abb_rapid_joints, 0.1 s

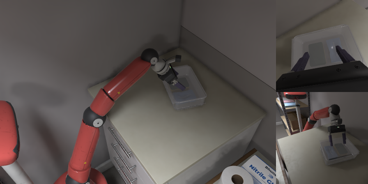R joints 23 23 -32 42 1 78 17, 487 -422 976, 27 -59 -76, -91 -42 0, 90. Torso joints 188. Camera -415 -438 1830, 67 16 -72, 21 -98 -3
MoveAbsJ [22.8,23.4,-31.6,42.4,1.1,78.4,17.3], vmax, fine, tool0;
g_MoveTo 90.0;
Set_torso [187.6];

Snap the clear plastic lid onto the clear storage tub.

MoveAbsJ [24.2,25.1,-31.3,39.8,1.9,79.5,17.2], vmax, fine, tool0;
